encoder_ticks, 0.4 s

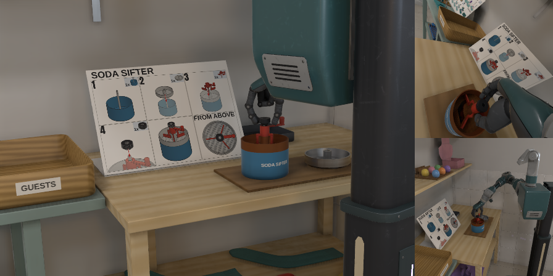R joints 100 80 -119 134 51 -47 47, 420 -204 150, -1 0 -100, 93 37 -1, 35, tips 15 22 124, 23 71 125, 6 72 125, -10 40 66, -22 39 60. Torso joints 728. Base. Camera -696 827 466, 77 -59 -23, -61 -79 -3
3189,2956,693,3573,2631,1518,2584,35,15,22,124,23,71,125,6,72,125,-10,40,66,-22,39,60,728,0,0,2048

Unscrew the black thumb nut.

3126,2790,740,3621,2491,1114,3237,35,15,22,124,23,71,125,6,73,125,-10,40,65,-22,39,60,731,0,0,2048
